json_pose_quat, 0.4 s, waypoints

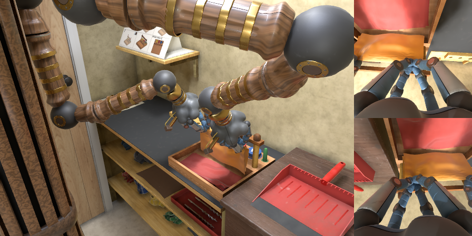R 548 -279 954, 57 8 -82, 53 72 45, 2, tips 0 -10 180, 12 -3 180, 2 12 184, -9 4 180. L 549 -93 952, 57 -8 -82, -57 68 -46, 2, tips 0 11 177, 9 1 181, 2 -10 178, -10 -3 178. Base. Camera -171 -857 1531, 54 71 -46, 78 -63 -5
{"right": {"position": [0.548, -0.279, 0.954], "rotation": [0.265, 0.343, 0.889, 0.150], "gripper": 0.002, "thumb": [0.000, -0.010, 0.180], "index": [0.012, -0.003, 0.180], "middle": [0.002, 0.012, 0.184], "ring": [-0.009, 0.004, 0.180]}, "left": {"position": [0.549, -0.093, 0.952], "rotation": [0.261, -0.368, 0.879, -0.155], "gripper": 0.002, "thumb": [0.000, 0.011, 0.177], "index": [0.009, 0.001, 0.181], "middle": [0.002, -0.010, 0.178], "ring": [-0.010, -0.003, 0.178]}, "base": [0.000, 0.000, 0.000]}

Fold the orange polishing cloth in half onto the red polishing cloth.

{"right": {"position": [0.551, -0.279, 0.949], "rotation": [0.265, 0.343, 0.889, 0.149], "gripper": 0.000, "thumb": [0.000, 0.011, 0.167], "index": [-0.019, 0.000, 0.160], "middle": [0.000, -0.025, 0.160], "ring": [0.020, 0.000, 0.159]}, "left": {"position": [0.552, -0.093, 0.947], "gripper": 0.000, "thumb": [0.000, -0.007, 0.166], "index": [-0.024, 0.000, 0.156], "middle": [0.000, 0.017, 0.159], "ring": [0.019, 0.000, 0.158]}}
